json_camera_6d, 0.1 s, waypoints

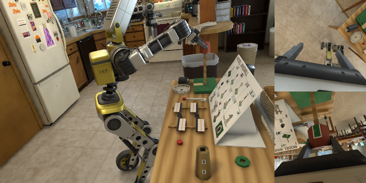R 423 -290 1213, 81 57 11, 21 -46 86, 61. L 125 -437 1505, 16 89 43, 26 39 -88, 110. Base. Camera 624, -16 -89 -43
{"right": {"position": [0.423, -0.290, 1.213], "rotation": [-0.543, 0.676, 0.498, 0.214, -0.462, 0.861], "gripper": 0.061}, "left": {"position": [0.125, -0.437, 1.505], "rotation": [0.953, -0.252, 0.171, 0.261, 0.387, -0.884], "gripper": 0.110}, "base": [0.000, 0.000, 0.000]}

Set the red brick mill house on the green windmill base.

{"right": {"position": [0.425, -0.281, 1.217], "rotation": [-0.543, 0.676, 0.498, 0.215, -0.462, 0.860], "gripper": 0.050}, "left": {"position": [0.125, -0.437, 1.504], "rotation": [0.953, -0.252, 0.171, 0.261, 0.387, -0.884], "gripper": 0.110}, "base": [0.000, 0.000, 0.000]}
